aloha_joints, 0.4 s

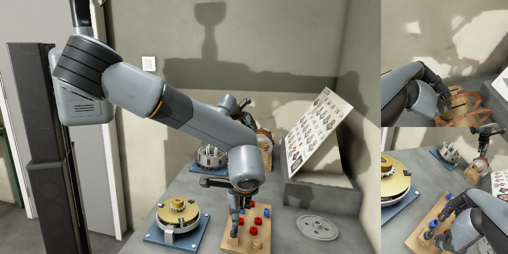R joints 30 99 -59 99 140 -46 -85, 438 -432 93, 1 0 -100, 40 92 0, 13, tips 17 26 124, 25 67 125, 6 43 75, -13 40 67. L joints 51 24 -56 66 7 -68 129, 767 110 137, 48 -29 -83, -52 -86 0, 0, tips 16 -41 123, 24 -55 124, 6 -55 124, -13 -40 64. Torso joints 715. Base. Camera 194 -963 524, 22 93 -30, 97 -23 -1
[0.882, 0.418, -0.984, 1.160, 0.121, -1.190, 2.253, 0.00, 0.016, -0.041, 0.123, 0.024, -0.055, 0.124, 0.006, -0.055, 0.124, -0.013, -0.040, 0.064, 0.525, 1.721, -1.023, 1.736, 2.439, -0.805, -1.476, 0.13, 0.017, 0.026, 0.124, 0.025, 0.067, 0.125, 0.006, 0.043, 0.075, -0.013, 0.040, 0.067, 0.715, 0.000, 0.000, 0.000]

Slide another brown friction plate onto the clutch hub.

[0.897, 0.474, -0.958, 1.275, 0.172, -1.274, 2.219, 0.00, 0.022, -0.071, 0.108, 0.023, -0.040, 0.117, 0.006, -0.041, 0.116, -0.013, -0.040, 0.060, 0.525, 1.724, -1.023, 1.739, 2.440, -0.804, -1.475, 0.13, 0.017, 0.026, 0.124, 0.026, 0.067, 0.125, 0.006, 0.043, 0.075, -0.013, 0.040, 0.067, 0.714, 0.000, 0.000, 0.000]
